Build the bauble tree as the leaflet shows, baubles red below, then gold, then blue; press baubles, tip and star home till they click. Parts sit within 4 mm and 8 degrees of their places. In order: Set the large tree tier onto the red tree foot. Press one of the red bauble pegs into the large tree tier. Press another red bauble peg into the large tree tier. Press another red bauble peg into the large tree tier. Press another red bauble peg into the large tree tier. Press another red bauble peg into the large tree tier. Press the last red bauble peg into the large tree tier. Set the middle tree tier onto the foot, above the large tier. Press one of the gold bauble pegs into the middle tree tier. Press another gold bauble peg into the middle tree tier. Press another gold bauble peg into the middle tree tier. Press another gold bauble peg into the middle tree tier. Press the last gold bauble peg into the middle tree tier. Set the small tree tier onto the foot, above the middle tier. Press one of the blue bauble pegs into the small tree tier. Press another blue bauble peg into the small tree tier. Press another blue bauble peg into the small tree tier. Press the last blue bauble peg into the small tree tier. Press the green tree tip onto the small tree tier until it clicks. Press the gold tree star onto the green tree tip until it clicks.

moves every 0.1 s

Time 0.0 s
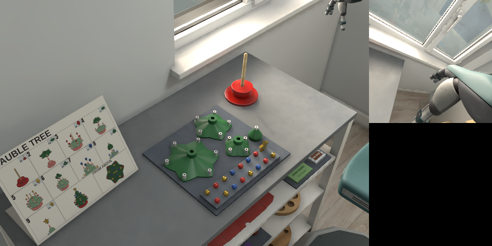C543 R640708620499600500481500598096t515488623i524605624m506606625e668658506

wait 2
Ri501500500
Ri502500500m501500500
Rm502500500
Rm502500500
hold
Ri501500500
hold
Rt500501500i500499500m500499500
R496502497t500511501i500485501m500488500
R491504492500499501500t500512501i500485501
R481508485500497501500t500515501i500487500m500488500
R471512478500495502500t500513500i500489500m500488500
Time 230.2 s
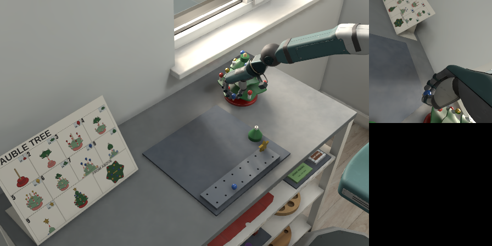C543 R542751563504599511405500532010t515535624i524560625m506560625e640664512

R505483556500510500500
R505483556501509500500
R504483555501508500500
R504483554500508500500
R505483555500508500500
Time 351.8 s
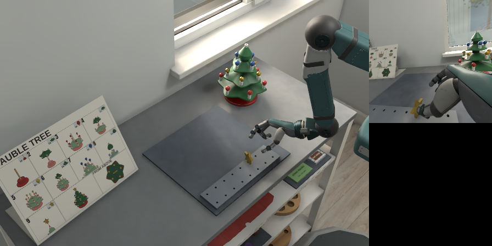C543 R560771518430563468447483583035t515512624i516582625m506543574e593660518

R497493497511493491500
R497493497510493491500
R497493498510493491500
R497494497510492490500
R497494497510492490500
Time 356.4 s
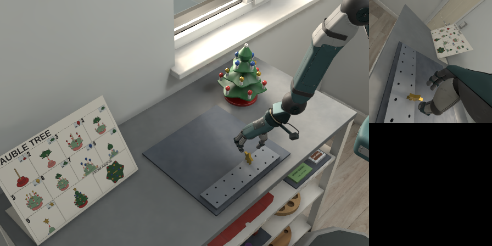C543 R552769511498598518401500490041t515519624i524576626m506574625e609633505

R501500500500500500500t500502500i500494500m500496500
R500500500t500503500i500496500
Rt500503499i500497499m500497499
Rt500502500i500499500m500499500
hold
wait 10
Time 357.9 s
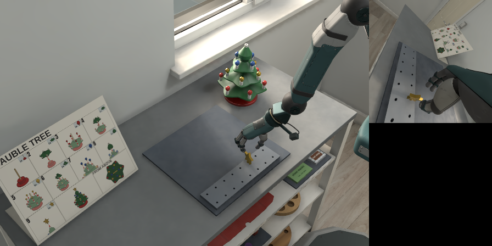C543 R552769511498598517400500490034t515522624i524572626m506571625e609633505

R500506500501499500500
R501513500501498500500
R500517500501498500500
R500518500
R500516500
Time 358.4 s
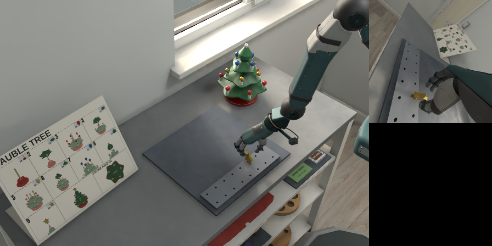C543 R553775511498598519401501488034t515522624i524572626m506571625e605638505

R500514500
R501513500
R501511500
R500507500
hold
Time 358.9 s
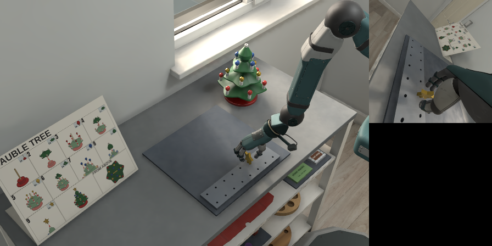C543 R553781511498598519401500488034t515522624i524572626m506571625e601643506

hold
hold
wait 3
R500500500499502500500t500505500i500494500m500495500
R500500501497505500500
R500499502494509500500t500505500i500494500m500495500
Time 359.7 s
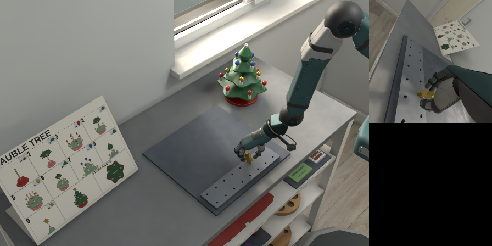C543 R552781511499599516400500492026t515526624i524567626m506567625e601643506

R500499502491512500500t500505500i500495500m500495500
R500500502491513500500t500501500i500498500m500499500
R500500502491513501500t500506499i499496499m500497499
R500500502493510501500t500502500i500499500m500499500
R500500501495507500500t500505499i500497499m500497499
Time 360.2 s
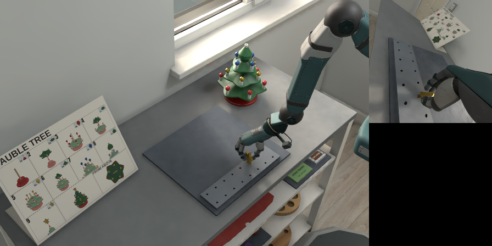C543 R552781511500600501401500513016t515531624i524562625m506563625e601643507

Rt501509497i500495498m500495498
Rt500499500i500501500m501500500
hold
Rm500503501
hold
hold
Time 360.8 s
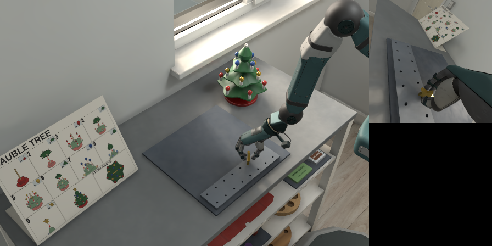C543 R552781511500600500401500515017t515531624i524563625m506563625e601643508

Rt500504500i500495500m500496500
hold
Rt500504500i500495500m500496500
Rt500504500i500495500m500496500
Ri500495500m500496500
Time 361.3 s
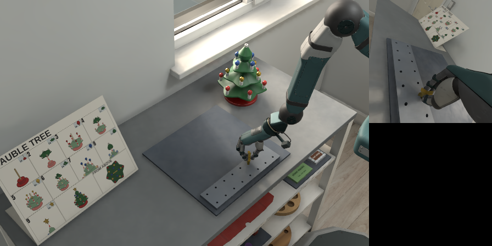C543 R552781511500600500401500515007t516536624i524556626m506558625e601643508

Rt500504500i500494500m500496500
Rt500505498i499497499m500498499
Rt502520492i498491496m499492496
Rt504532484i496485492m499486492
Rt505534482i496483491m499484491
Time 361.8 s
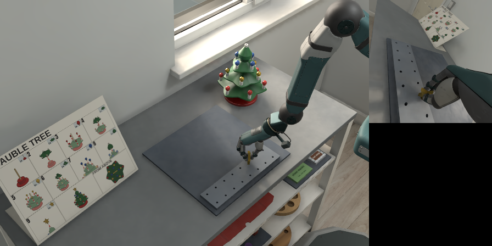C543 R552781511500600500401500515002t515538624i524555625m506556625e601643508

R501495500i496482491m498484491
R501487500
R500475505500501500500
R501462512500503500500t506534483
R501458524500506500500
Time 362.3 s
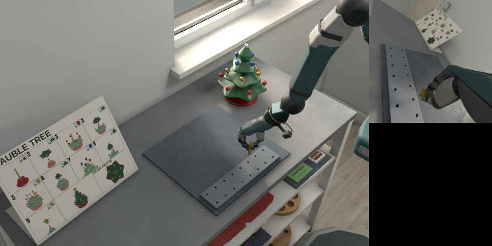C543 R552772513500600500401500517002t514538624i518554625m508555624e608635508

R501461537500509500500
R501466547500511499500
R501469551500511499500
R502470552500511500500
R502471553500511500500
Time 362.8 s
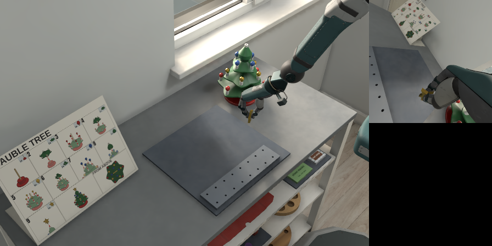C543 R553752538500600500407500536002t514538624i518554625m508555624e622624514

R502470554500511500500
R502471554500511500500
R502471554501510500500
R502470554501510500500
R503470553500509500500
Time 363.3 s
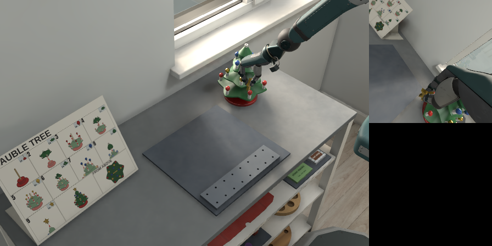C543 R554737565500600500415500553002t514538624i518554625m508555624e631620520

R503470553500509500500
R503470553501509500500t506534482i501482491m497485491
R503471553501508500500
R503471553500508500500
R502471552500508500500i497487494m500486492
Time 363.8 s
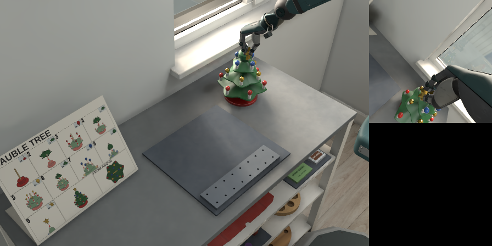C543 R555721591500600499425500566001t514537624i526553625m505555624e635620526

R502472551500507500500i496489495m500486493
R503474549501506500500t507535482m499485492
R503484538501505500500t507534482i495488495m498483490
R502499523i495486494m503486493
R501507510t505533483i494483493m504488494
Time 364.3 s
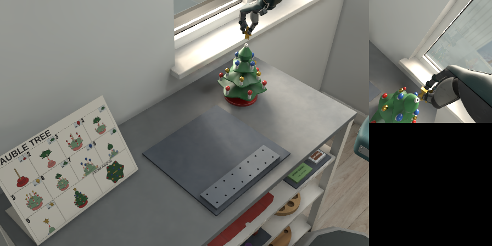C543 R555714610500600500430501572002t516539623i526556626m504556625e634624534

R501506504t504532483m502486493
Ri495481491m500484491
Ri496479490m498483490
Rt503531484i495481491
Rt504532483i492487495
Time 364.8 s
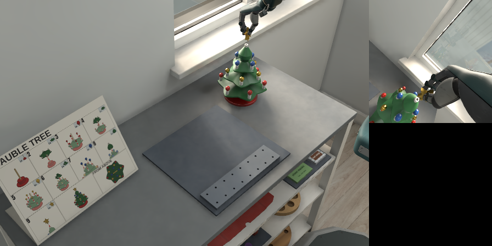C543 R556715610500600500430500572001t515539623i527554625m508557625e634625534

hold
Rt506532483i494484493m497482489
hold
hold
R500501500500501502500
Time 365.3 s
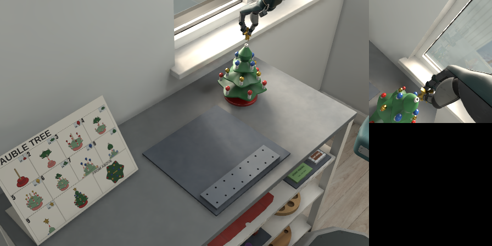C543 R556715610500600500430500572001t515539623i526555626m507556625e634625534

R501502500501502504500
R501503499502503505500
R501503499502503505500
R501503499502502505500
R501504500502502504500
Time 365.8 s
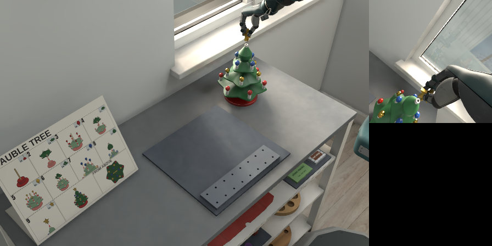C543 R556717610492600504434492575001t515539623i526555626m507556625e635624533

R501505500501502504500
R500505500501502503500t507532483i494483492m498482490
R500504500501501502500
hold
Ri495480490m501485492
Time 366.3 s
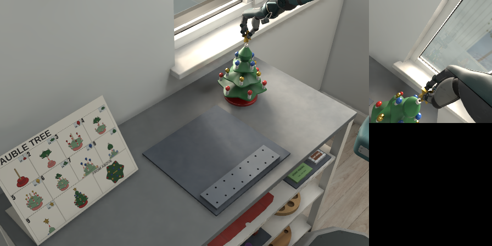C543 R556718610488599506436488576001t516539623i524556626m503555624e635624533

hold
Rm502487493
hold
hold
Ri493482491m499484490
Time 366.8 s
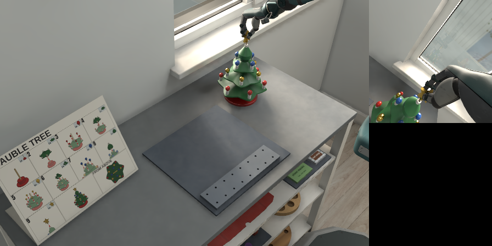C543 R556718610488599506436488576001t517539623i527555626m507556625e635624533

R500500500501499499500
R499501500501498499500
R499501499501498499500
R499501499501498499500
hold
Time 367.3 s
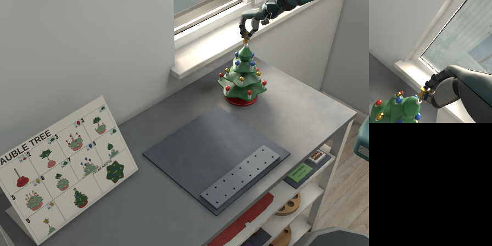C543 R555719610490599507434488574001t517539623i527555625m508555625e635624533

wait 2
R500501500
R500503500i492481491m497484491
R500503500
R500503500
hold
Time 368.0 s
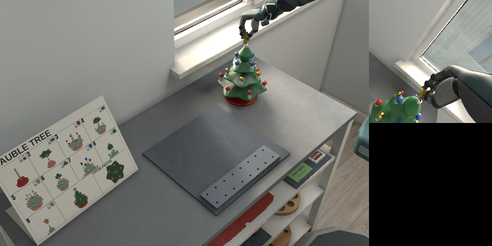C543 R555719610490599507434488574001t517538624i530554625m508556625e634624534

hold
hold
hold
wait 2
Rt506533483i490481491
hold
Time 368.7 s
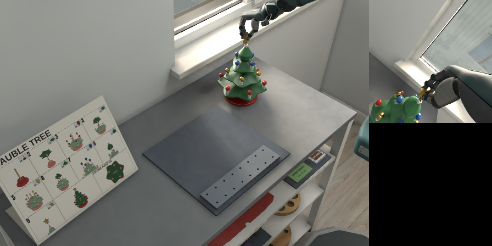C543 R555719610490599507434488574001t517538624i529554625m508556625e634624534

hold
R500499501t504529486i497480491m497487493
R500496500t501526488i499480491m498491495
R500495500t500524489i499481491m499493496
Rt499523490i498482492m501495497
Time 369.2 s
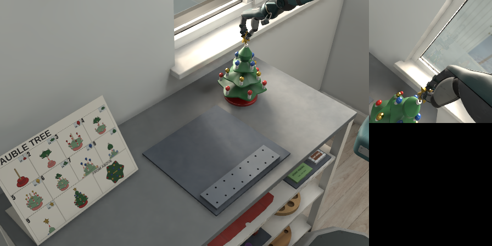C543 R555718610490599507434488574001t521538624i523556626m505552623e635624533

Rt498523490
Rt498522490i495484493
hold
Rt498522491i495486494
hold
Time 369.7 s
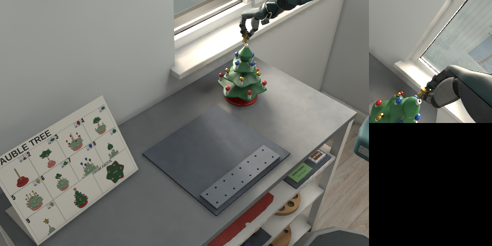C543 R555718610490599507434488574002t519538624i523556626m506554624e635624533

Rt499521492
Rm500493497
Rt498521491
hold
hold
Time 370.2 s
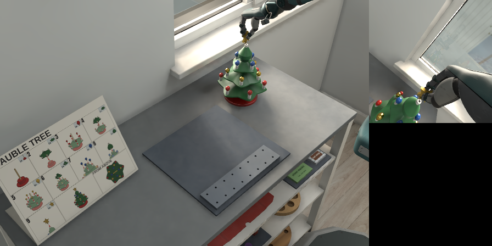C543 R555718610490599507434488574002t518538624i523555626m507555624e635624533

hold
hold
hold
R500500501500499499500
R500500501500499498500t497519492i498487495m499493497
R501501501499498497500t497518493m499494497
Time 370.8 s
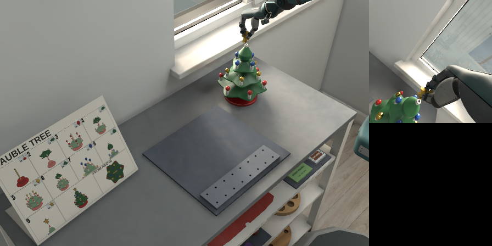C543 R555718610491599507433489573002t518538624i524555626m507555625e635624533

R501501501i498488495
R500500501500498498500t497517493i497490496
R500500501500498497500
R500500501499498497500
R500500501499499497500t499517494
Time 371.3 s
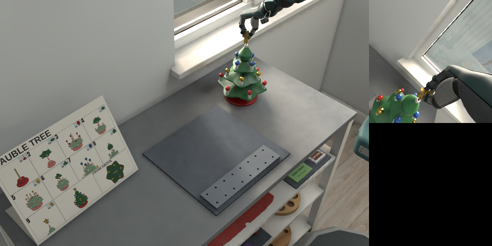C543 R556719610496600506430493571003t514537624i523554625m507556625e634625534

R500500501499499498500t501516494
R501500501500499498500
hold
Rt503516494i499492496
hold
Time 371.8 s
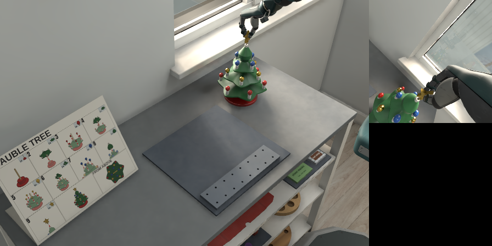C543 R556719611498600505429495570002t513538624i523553625m507556625e634625535

hold
hold
R499500500
R498501500t504516494i498492497
hold
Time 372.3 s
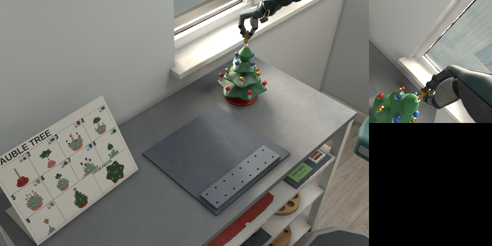C543 R555719611498600505429495570003t514537624i524554625m507556625e633625535

R500502500
R500503500
R500504500
R500503500
hold
hold
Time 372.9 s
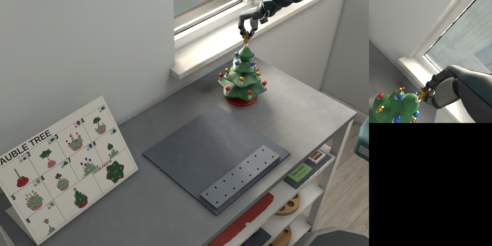C543 R555719611498600505429495570003t514538624i524554625m507556625e633626535

hold
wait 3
R500502500t504516494m499492496
R501501500
hold
R502501501
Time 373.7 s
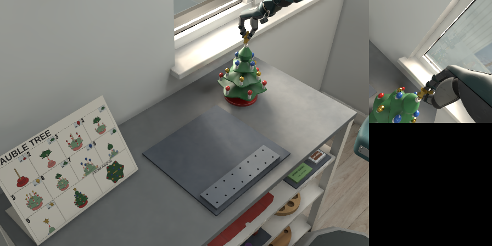C543 R556719611498600505429495570003t515537624i525554625m507556625e633626535

hold
R501502501
R500502500
R500502500
hold
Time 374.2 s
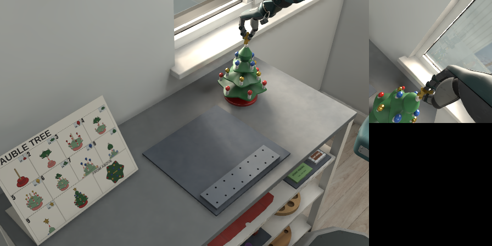C543 R556720611498600505429495570003t515537624i525554625m507556625e633626535

Rt505516494i497490496
hold
hold
hold
hold
hold
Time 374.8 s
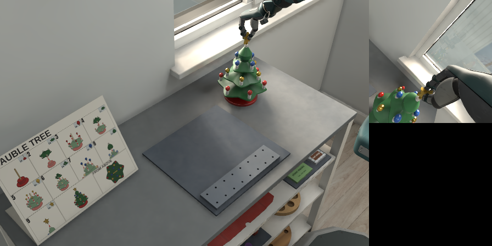C543 R556720611498600505429495570003t516537624i524554625m507556625e633626535

Rt505524489i496486494m499489494
Rt505528487i496484493m499487493
R500500500499501500500
Rm498487493
R500500500499501501500t505528487
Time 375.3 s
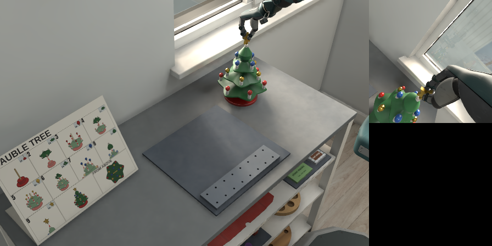C543 R556720611498600504430496571002t516538624i524555625m506555624e633626535

hold
R500500499500501501500
R500500499499501501500
R499502499
R499504500
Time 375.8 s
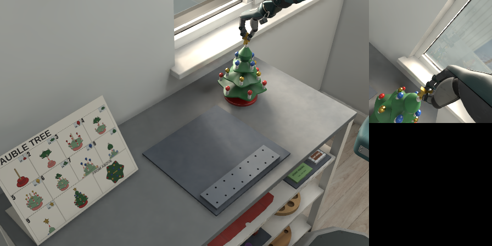C543 R556721611497600503431496572002t516538624i524555625m505555624e633626535

R500506500
R500506500
R500508500m500489495
R500509500
R500510500
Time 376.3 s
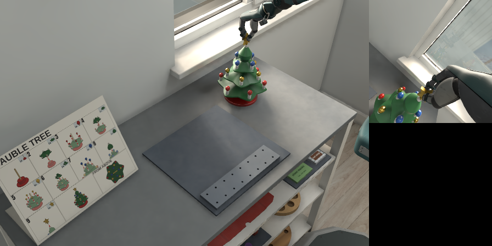C543 R556722611496600504431495572002t516538624i524555625m505555624e632626536

hold
hold
hold
R500507500t502516494i497490496m500494497
R500504500t500502500i500499500m500499500
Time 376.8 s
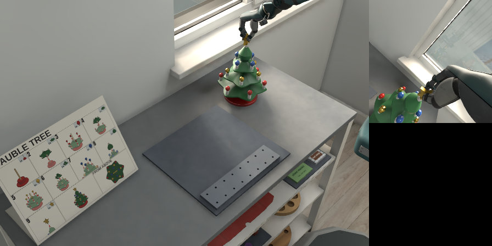C543 R556722611497600504431495572002t516538624i524555625m505555624e632626536

R500503500t500498500i500502500m500502500
R500501500t500496500i500504500m500504500
R500499500t500492499i501512500m500510500
R500496500t500479499i500522499m500521500
R500492500t500483500i500518500m501517501
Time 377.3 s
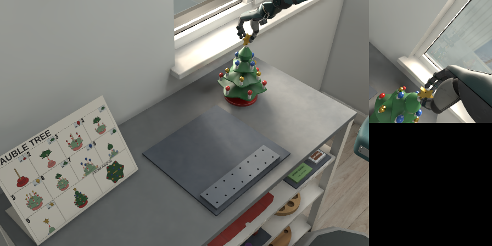C543 R556721611497600503431496572033t516523624i525571625m505571625e633626536

R500485500t499489501i499510500
R503475497
R507466493
R515463486500501500500
R521465480
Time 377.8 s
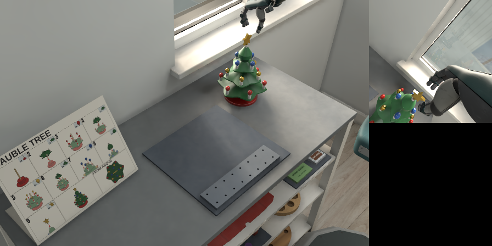C543 R559708608497600503431495572045t515517625i524577626m506576625e638620530

R524472476
R523480477
R516494484
R508505493
R502507498
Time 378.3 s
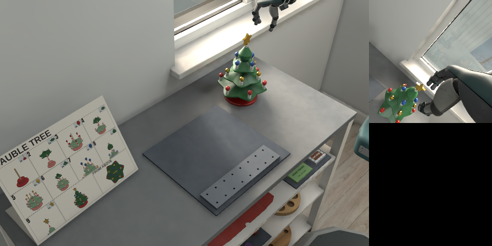C543 R568701598496600503431495573045t515517625i524577626m506576625e648614520

hold
R500500499500500500500
hold
hold
hold
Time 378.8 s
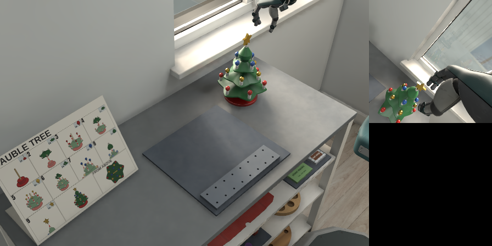C543 R568702598497600503431495573045t515517625i524577626m506576625e648614520

hold
hold
hold
hold
hold
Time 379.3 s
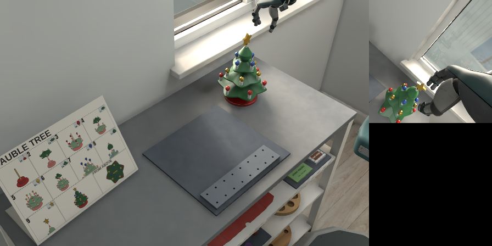C543 R568702598497600503431495573045t515517625i524577626m506576625e648614520

hold
hold
hold
hold
hold
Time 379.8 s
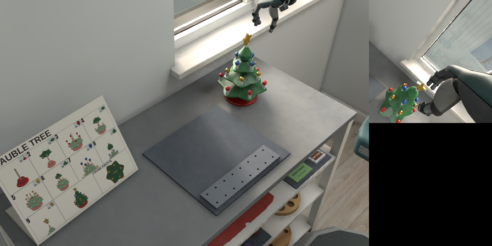C543 R568702598497600503431495573045t515517625i524577626m506576625e648614520

done
